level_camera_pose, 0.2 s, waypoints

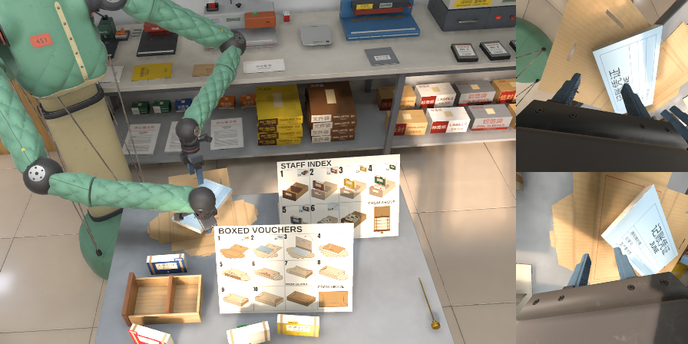R -258 1304 1018, -11 96 27, -50 -29 82, 43. L -310 1298 1256, 3 98 -20, 51 -19 -84, 74. Base. Camera 1372, -4 72 70, 100 5 0
R436826504489596527450471582043 L422825564503598480551481416074 B500500500

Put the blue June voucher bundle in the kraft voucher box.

R437826511485593533439465571043 L422824559505597475562477425074
